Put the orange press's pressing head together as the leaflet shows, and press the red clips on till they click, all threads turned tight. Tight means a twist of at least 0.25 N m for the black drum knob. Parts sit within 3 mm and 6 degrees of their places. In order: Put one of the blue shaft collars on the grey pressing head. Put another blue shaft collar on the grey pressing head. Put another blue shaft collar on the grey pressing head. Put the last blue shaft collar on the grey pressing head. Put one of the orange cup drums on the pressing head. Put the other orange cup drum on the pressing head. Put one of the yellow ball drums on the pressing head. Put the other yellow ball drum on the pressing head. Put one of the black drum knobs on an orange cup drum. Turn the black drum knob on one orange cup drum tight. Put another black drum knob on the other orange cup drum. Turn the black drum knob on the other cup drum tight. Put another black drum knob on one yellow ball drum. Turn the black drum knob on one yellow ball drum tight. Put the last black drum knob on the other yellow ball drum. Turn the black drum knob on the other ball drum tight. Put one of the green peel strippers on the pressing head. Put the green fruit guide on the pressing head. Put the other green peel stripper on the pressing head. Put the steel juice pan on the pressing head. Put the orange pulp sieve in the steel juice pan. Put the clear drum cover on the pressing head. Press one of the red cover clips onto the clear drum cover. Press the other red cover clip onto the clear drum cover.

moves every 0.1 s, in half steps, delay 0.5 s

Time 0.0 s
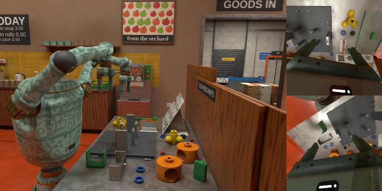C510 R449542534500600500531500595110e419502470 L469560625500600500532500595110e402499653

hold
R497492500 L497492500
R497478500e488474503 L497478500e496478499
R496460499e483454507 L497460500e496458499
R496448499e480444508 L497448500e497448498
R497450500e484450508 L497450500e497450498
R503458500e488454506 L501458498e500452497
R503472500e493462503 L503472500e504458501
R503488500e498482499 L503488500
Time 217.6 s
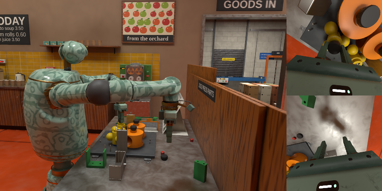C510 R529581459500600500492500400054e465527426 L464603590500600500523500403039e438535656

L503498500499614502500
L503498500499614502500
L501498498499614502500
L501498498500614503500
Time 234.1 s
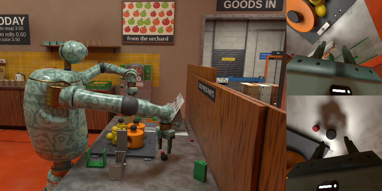C510 R532625525500600500564500423065e485550475 L480581628500600500451500587053e418515665

hold
hold
R500498497
hold
R501498498
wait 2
R499522502
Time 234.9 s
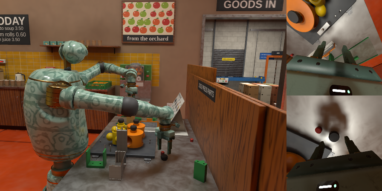C510 R532626526500600500564500423064e485550476 L480581628500600500451500587053e418515665

R500544503
R499552502
R500542500
R498524499
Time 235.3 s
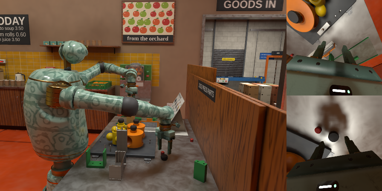C510 R533626526500600500564500423064e485550476 L480581628500600500451500587053e418515665

hold
hold
R500498500500500500460
R500498500500500500460
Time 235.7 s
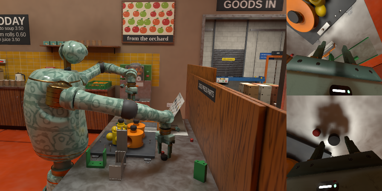C510 R533634527500600500564500423064e484556479 L480581628500600500451500587053e418515665

R499498502500500500460
R500500500500498500490
R498500499500500500490
R498500499500500500490
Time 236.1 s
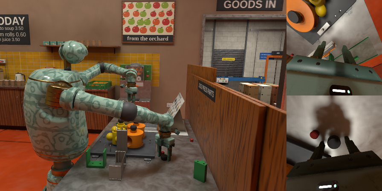C510 R533636527500600500564500423064e484557479 L480580628500600500451500587053e418515665

hold
hold
hold
hold
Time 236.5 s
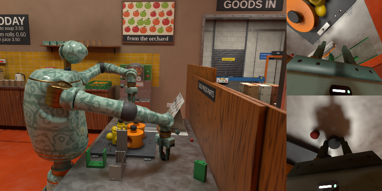C510 R533636527500600500564500424039e484557480 L480581628500600500451500587053e418515665

R497472500500492500500
R495444504500482500500
R489428505500462500500
R483428507500444500500
R481428509499434502500
R481428509499434502500
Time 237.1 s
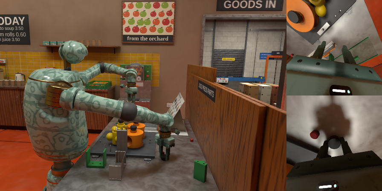C510 R533636527500600500565500424039e484556479 L480581628500600500451500587053e418515665

R479428509500432503500
R479430509500432503500
R475436511499434502500
R471442513500434500500
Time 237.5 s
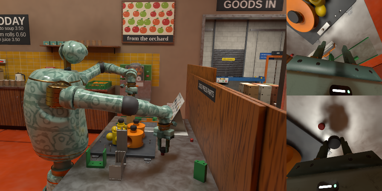C510 R530621528501600500585499448039e486545474 L480580628500600500451500587053e418515665

R467448515499432502500
R463454517499432502500
R456464520499432502500
R450470521500432503500
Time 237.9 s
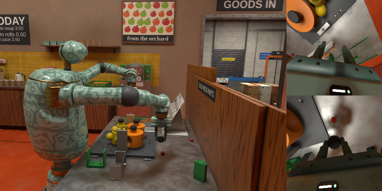C510 R526607530500600500600500495039e485535472 L480581628500600500451500587053e418515665

R446478523500432503500
R442484525500434500500
R437492529500434500500
R433496531500432500500
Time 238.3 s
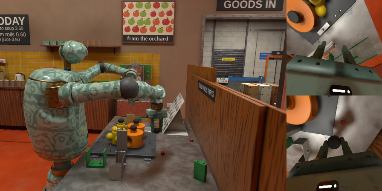C510 R518596533501600500590500543039e484527471 L480581628500600500451500587053e418515665

R431498531499432502500
R432498530499434502500
R432498530500434503500
R431500531500432503500
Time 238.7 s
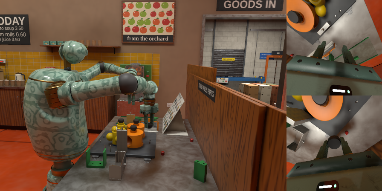C510 R507592538501600500559500581039e484523471 L480581628500600500451500587053e418515665

R431500531500432500500
R432500532500432500500
R433502531500432500500
R432506530499434502500
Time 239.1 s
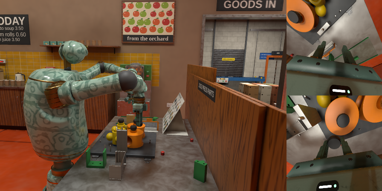C510 R493592544501600500513500599039e483521475 L480581628500600500451500587053e418515665

R433510528500434500500
R437512529502436501500
R449510522500450500500e498508533
R464508516500464500500
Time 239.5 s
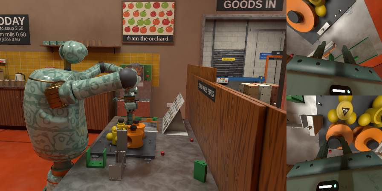C510 R478592550500600500464500593039e483519482 L480581628500600500451500587053e418515665

R483504507500482500500
hold
hold
hold
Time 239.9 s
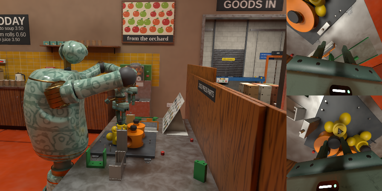C510 R465595556500600500425500566039e482519490 L480581628500600500451500587053e418514665

hold
hold
hold
R497512498
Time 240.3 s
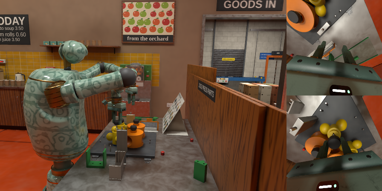C510 R462596557500600500418500557039e482520492 L480581628500600500451500587053e418514665

R495524496
R495524496
R497518498
R498516499
R498512499502506501500
R497506500502544501500
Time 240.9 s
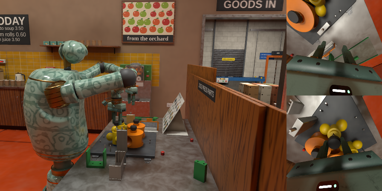C510 R461598557500600500418500558039e482521492 L480581628500600500451500587053e418514665

R497504500500584500500
R497504500502606501500
R497504500502610501500
R497504500502610501500
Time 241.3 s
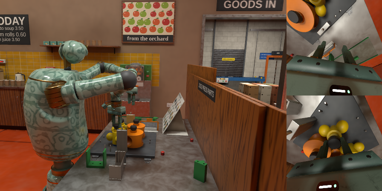C510 R461602557500600500419500559039e483523492 L480581628500600500451500587053e418514665

R497504500503610500500
R496504502503610500500
R496504502503610500500e506536492
R496504502504612501500
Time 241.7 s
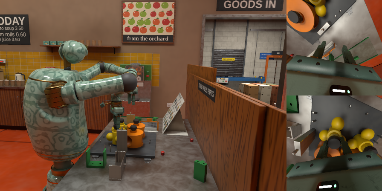C510 R461602556500600500474501597039e483526492 L480581628500600500451500587053e418514665

R496504502504612501500
R496504502503610500500
R496504502503610500500
R496506502503610500500
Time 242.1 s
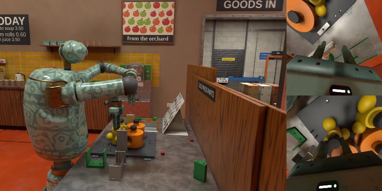C510 R461602556500600499550501586039e484531491 L480581628500600500451500587053e418514665

R496506502501612498500
R496506502501610498500
R496504502501610498500e500544497
R496506502501610498500
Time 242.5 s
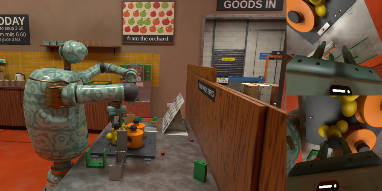C510 R461602556500600499597501525039e485537490 L480580628500600500451500587053e418514665

R496506502501612498500
R496506502501610498500
R496506502500610500500
R497506500500610500500
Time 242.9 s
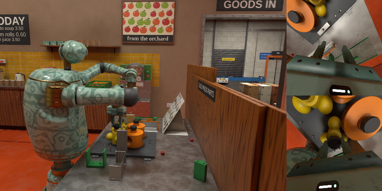C510 R461602556500600500585500448039e485544489 L480581628500600500451500587053e418515665

R496506499500612500500
R496506499500612500500
R496506499500610500500e494526501
R496506499502610501500e497512500
